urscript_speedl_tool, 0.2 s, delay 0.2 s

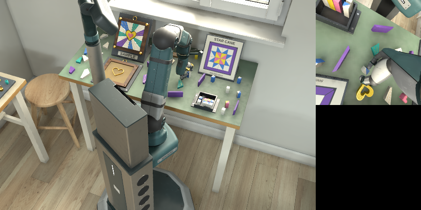R 157 1302 1371, 42 80 42, -56 60 -57, 10, tips 17 23 124, 18 57 108, 6 40 64. Base. Camera 2108, 0 75 66, 100 0 0

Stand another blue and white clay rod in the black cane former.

speedl(in_tool([0.000, 0.000, 0.000, 0.00, 0.00, 0.00]), a=5)
rq_move(242)
set_thumb([0.000, 0.035, -0.005])
set_index([0.000, 0.000, 0.000])
set_middle([0.000, 0.000, 0.000])
set_base([0.000, 0.000, 0.00])
